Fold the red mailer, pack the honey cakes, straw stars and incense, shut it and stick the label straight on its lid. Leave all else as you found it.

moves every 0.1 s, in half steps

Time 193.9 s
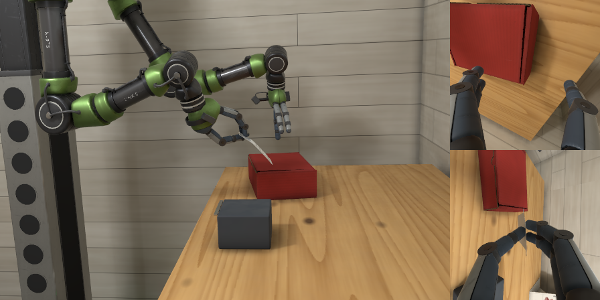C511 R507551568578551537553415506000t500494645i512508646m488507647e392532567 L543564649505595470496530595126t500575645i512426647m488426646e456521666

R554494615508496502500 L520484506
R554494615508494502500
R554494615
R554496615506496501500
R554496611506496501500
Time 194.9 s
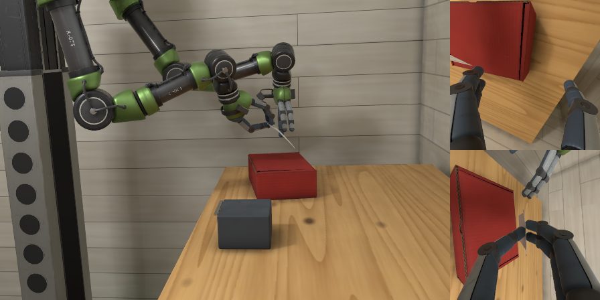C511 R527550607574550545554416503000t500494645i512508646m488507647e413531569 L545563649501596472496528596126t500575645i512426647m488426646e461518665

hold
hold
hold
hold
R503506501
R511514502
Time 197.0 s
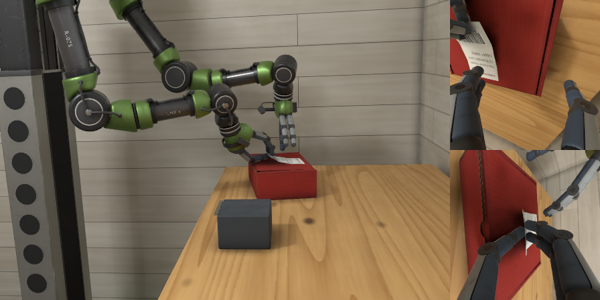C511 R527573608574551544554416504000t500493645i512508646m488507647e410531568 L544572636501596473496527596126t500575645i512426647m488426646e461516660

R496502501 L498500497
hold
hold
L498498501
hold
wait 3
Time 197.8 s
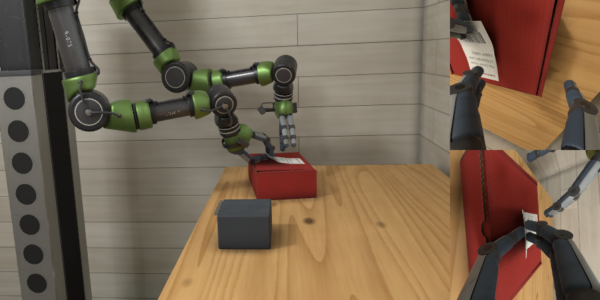C511 R527574608574551544555416504000t500493645i512508646m488507647e410531568 L544573636501596472496528596126t500575645i512426647m488426646e461516660

hold
L497504495
L498514489
L497526481
L496536476
L497540478
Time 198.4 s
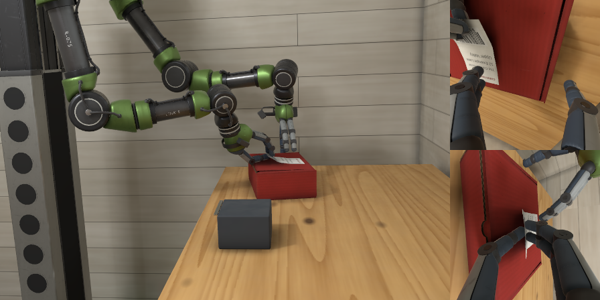C511 R527574608574551544555416504000t500493645i512508646m488507647e410531568 L544577633501596472496528596126t500575645i512426647m488426646e462516659

Rt500503499i500498499m500497499 L497538485
Rt500501500i500499500m500499500 L497532495
R498496501t500499500i500501500m500501500 L496528501
R500496500t500498500i500502500m500502500 L497522502
R500494500t500500499i500500499m500500499 L498520504
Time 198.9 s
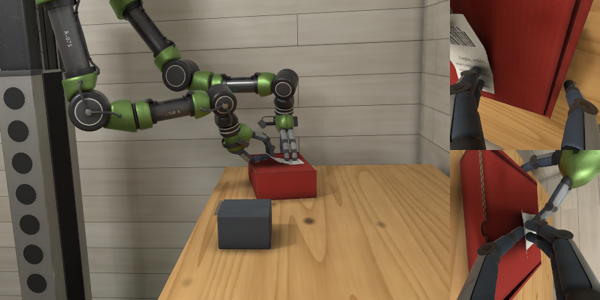C511 R527573608574551544555416504000t500491646i512508646m488508647e410531568 L544583631501596471496529596126t500575645i512423645m488424646e462515658

R502494499t500500499i500501500m500501500 L497516502i500504501m500503501
R502492499t500497499i500504500m500504500 Li500506502
R504492499t500489500i500510501m500510500 Li500508503m500506503
R503492501t500488500i500508501 L496510501i500509504m500507503
R502492499t500490499 Li500511505m500509504
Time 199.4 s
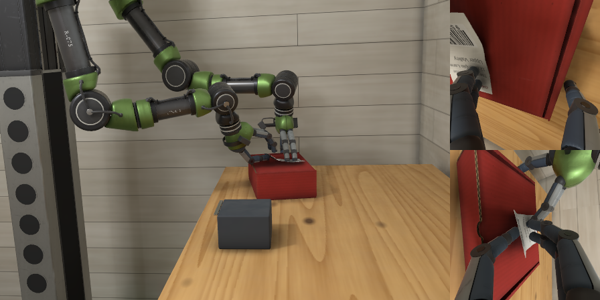C511 R528572608574551544554416504017t500482646i512516646m488515646e411531569 L544584632502595470497530595126t500575645i512421644m488421644e462515658

R500494500t500494499 Li500512505
Ri500501500 Lm500510504
Rt500500499 Li500513505m500511504
Rt500502500 Li500514506m500511505
Rt500503500 Li500515506m500512505
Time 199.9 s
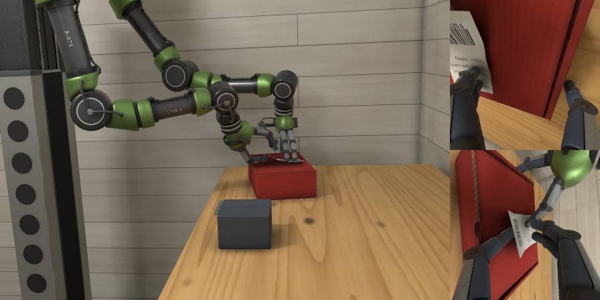C511 R528571608574551544554416504025t500476645i512517647m488518646e411531569 L544584631502595469497531595126t500575645i512422645m488423645e462516658

Rt500504500 Li500515506m500512505
Rt500504500 Li500515506m500512505
Rt500504500 Li500516505m500513504
Li500516505m500513504
Rt500503500 Li500516505m500513504
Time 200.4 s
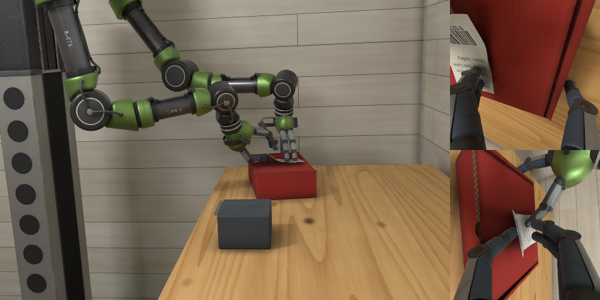C511 R528571608574551544554416504021t500480645i512518647m488518646e411531569 L544584631502595469497531595126t500575645i512424646m488424646e462516658

R500498500 Li500516505
Li500516505
R498498501 Li500517505m500513505
R496500501
R493500500
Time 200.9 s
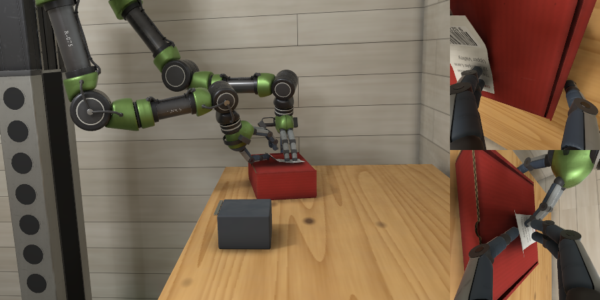C511 R528571608574551544554416504019t500482646i512518647m488518646e411531569 L544584631502595469497531595126t500575645i512425646m488425646e462516658

R490498499 Li500517505
R486498500 Lm500514504
R483498499t500501500
R481498500 Li500518505
R480498499t500501499i500501500 Li500518506m500514505
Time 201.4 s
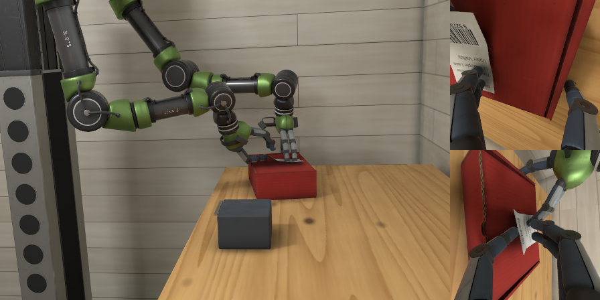C511 R525571608574551544554416504019t500482646i512518647m488518646e408532568 L544584631502595468497532595126t500575645i512426646m488425646e462516659

R480498499t500499499 Lm500514505
R477498498t500497500i500503500m500503500
R471496495t500496500i500503500 Li500516505
R461494488i500503500m500503500 L496512505
R452482467t500496500i500504500m500504500 L493506504
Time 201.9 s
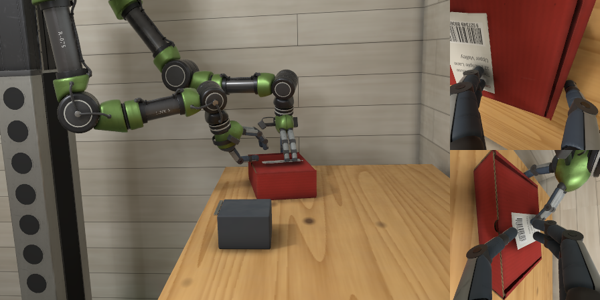C511 R519571607574551544555416504025t500478645i512521647m488521646e403532567 L544583631502595469497531595126t500575645i512427647m488426647e462516659

R448472446 L493498504
R452460424t500495500i500505500m500505500 L488488503
R460450407t500497500i500503500m500503500 L479478502i500513504
R470444395t500496500i500504500m500504500 L460478500
R478442390 L444480498i500504501m500503501
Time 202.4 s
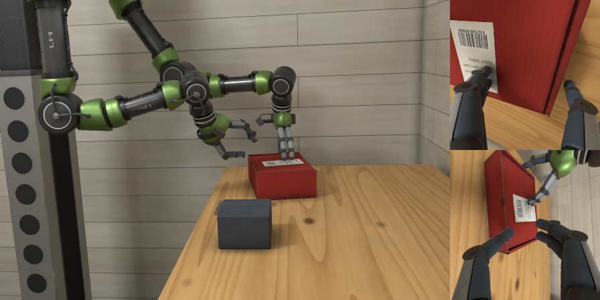C511 R510562590574551544555416504036t500473646i512526647m488526647e392532566 L541580631502596471496529596120t500575645i512439651m488437651e459517659

R486448402 L431490497i500493498m500493498
R491458417 L430498496i500488496m500489496
R495472446 L444512498i500488496m500490496
R497484471 L462520501
R498494489 L481526503
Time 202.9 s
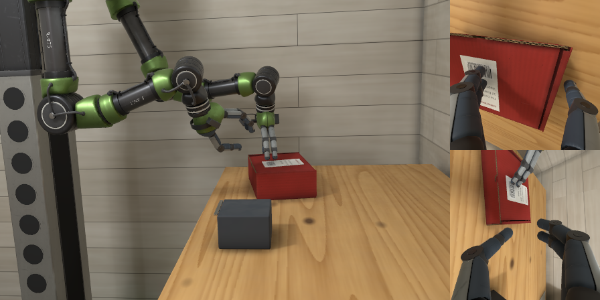C511 R508554574574551544554416504040t500471646i512528647m488528647e394532566 L529581631502596473496528596126t500575645i512428647m488427647e448524661

L491528504i500498499
L496524505
L496522505
Li500502501
Lm500504502
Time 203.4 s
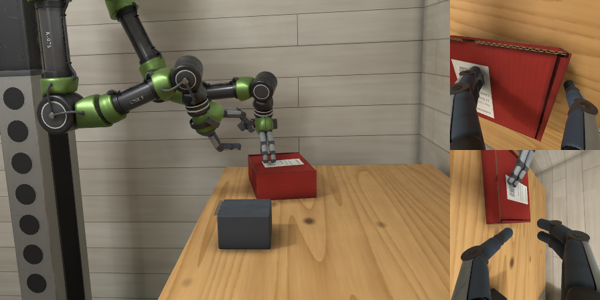C511 R507554574574551544554416504040t500471646i512528647m488528647e394532566 L528584632502595470496530595126t500575645i512422645m488422644e447524662

L497514499i500505502m500506503
Li500506503m500507504
Li500507503m500508504
Li500508503m500509504
Li500509504m500510504
Li500509504m500511504
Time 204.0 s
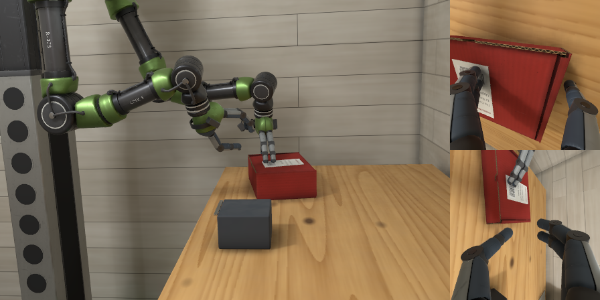C511 R507554574574551544554416504040t500471646i512528647m488528647e394532566 L528584631502595469497531595126t500575645i512423645m488423645e447524662

Li500510504m500511504
L496512501m500511504
L496508501i500510504m500512505
L496502498i500510504
L496488498i500511504
L494474499m500512504
L492456513
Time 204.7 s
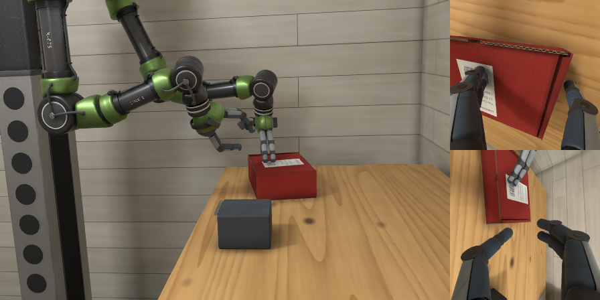C511 R508554573574551544555416504040t500471646i512528647m488528647e394532566 L528582631502596470496530595126t500575645i512431648m488430648e447524661

L485440529504500499500i500503501
L477430556501502494500i500495498m500495498
L468428576498504494500i500493497m500491497
L464430588498506489500i500493497
L464434591498508489500m500495498
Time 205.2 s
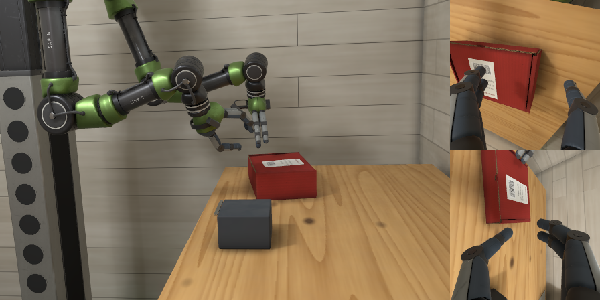C511 R507554574574551544554416504040t500471646i512528647m488528647e393532566 L524570641504596471498529596126t500575645i512429647m488429648e440527667

L471448576498506489500
L479462555500504493500i500499500
L486478530499502496500
hold
hold
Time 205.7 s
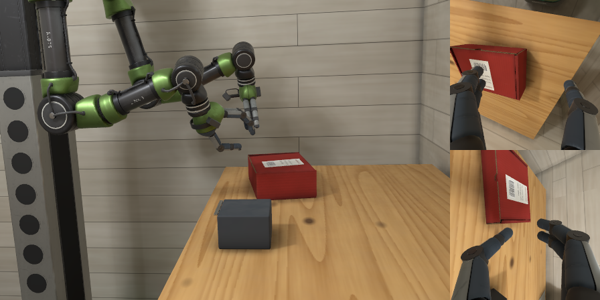C511 R508554574574551544555416504040t500471646i512528647m488528647e394532566 L519560654509595470504530595126t500575645i512426646m488426647e433530671

hold
hold
hold
hold
hold
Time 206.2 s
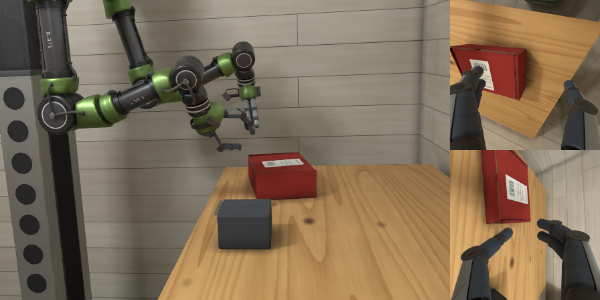C511 R508554574574551544555416504040t500471646i512528647m488528647e394532566 L519560654509595470504530595126t500575645i512426646m488426647e433530671

hold
hold
hold
hold
hold
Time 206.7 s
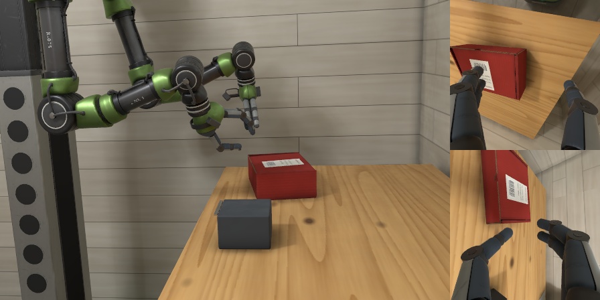C511 R508554574574551544555416504040t500471646i512528647m488528647e394532566 L519560654509595470504530595126t500575645i512426646m488426647e433530671

done
